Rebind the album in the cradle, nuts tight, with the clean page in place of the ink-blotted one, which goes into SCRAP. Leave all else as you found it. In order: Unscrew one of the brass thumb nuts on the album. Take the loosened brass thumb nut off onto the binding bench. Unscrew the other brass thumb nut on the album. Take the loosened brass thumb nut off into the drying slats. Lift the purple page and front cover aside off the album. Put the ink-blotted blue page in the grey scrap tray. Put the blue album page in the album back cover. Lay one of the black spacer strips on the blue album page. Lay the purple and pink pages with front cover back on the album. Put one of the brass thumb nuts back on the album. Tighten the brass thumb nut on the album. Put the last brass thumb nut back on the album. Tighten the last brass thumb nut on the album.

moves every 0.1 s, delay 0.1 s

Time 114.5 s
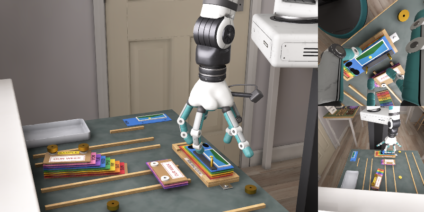C519 R531601492500600500406500465073t500455647i611464631m526536646r473536647l388463630e559445521

R500506501
R501512500l498499498
R501517500
R500518501
R500514501l499500499
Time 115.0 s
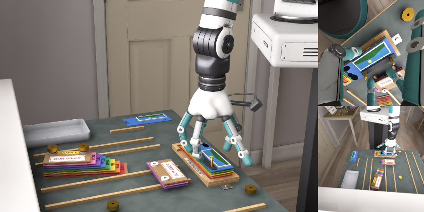C519 R531608492501600501406501465073t500455647i612464630m526536646r473536647l388463629e556449518

R501509501
R501504501
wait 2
Rt500502500i501499499m499499500r502498500
Rt500505500m497496500r504495500
Rt500506500
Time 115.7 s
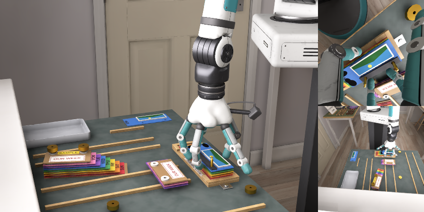C519 R531611492500600500406500465073t500456647i612464630m526536646r474536647l389464631e553452515

Rt500505500m497496500r504495500
Rt500505500m497496500r504495500
Rt500501500m497496500r502498500
Rt500502499m500499500r501498499
Rt500506498i498501501m498498499r503495498l501500500
R501499501i496502504m499498499r502496498l503501503
